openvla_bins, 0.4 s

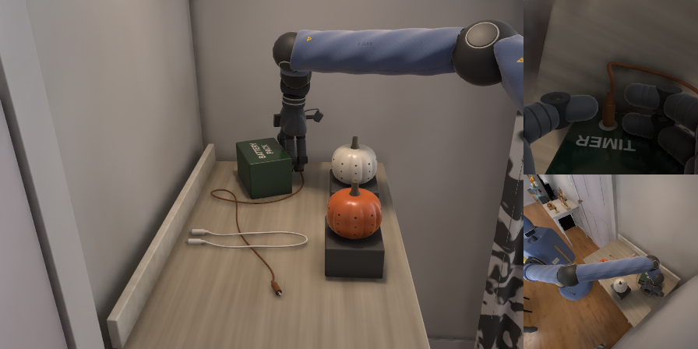R 74 -25 1379, -5 87 49, 22 49 -84, 23, tips 0 -24 159, 15 22 160, -15 22 159. Base. Camera 586, -4 -91 -42

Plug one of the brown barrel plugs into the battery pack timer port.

130 126 125 130 125 129 41 128 128 128 128 129 128 128 128 129 128 128 128
